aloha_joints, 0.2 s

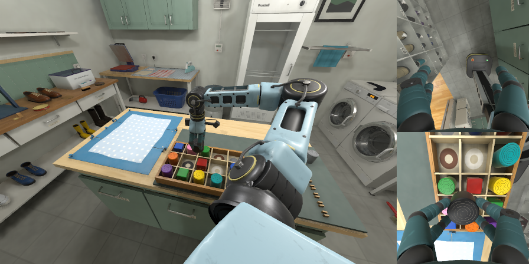R joints 36 109 -40 117 -79 81 84, 344 -455 164, -1 -2 -100, -36 93 -1, 43, tips 18 -29 131, 19 30 131, -19 31 131, -19 -30 131. L joints 134 67 -103 111 -63 109 -43, 383 285 339, 0 0 -100, 0 -100 0, 112, tips 19 66 131, 19 -66 131, -19 -66 131, -19 66 131. Torso joints 731. Base. Head -57 38. Camera 98 -73 583, 42 -66 -62, -84 -54 0
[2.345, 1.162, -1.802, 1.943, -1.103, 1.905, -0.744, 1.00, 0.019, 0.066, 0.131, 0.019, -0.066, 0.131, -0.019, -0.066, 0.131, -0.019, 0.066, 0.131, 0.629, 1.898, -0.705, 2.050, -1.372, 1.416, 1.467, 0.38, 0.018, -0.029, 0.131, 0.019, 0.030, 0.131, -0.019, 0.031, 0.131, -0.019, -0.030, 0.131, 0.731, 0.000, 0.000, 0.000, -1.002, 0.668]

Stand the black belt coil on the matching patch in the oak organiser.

[2.346, 1.164, -1.802, 1.945, -1.102, 1.905, -0.743, 1.00, 0.019, 0.066, 0.131, 0.019, -0.066, 0.131, -0.019, -0.066, 0.131, -0.019, 0.066, 0.131, 0.538, 1.660, -0.621, 2.051, -1.541, 1.461, 1.651, 0.25, 0.019, -0.024, 0.130, 0.019, 0.020, 0.129, -0.019, 0.020, 0.129, -0.019, -0.020, 0.129, 0.731, 0.000, 0.000, 0.000, -1.001, 0.668]
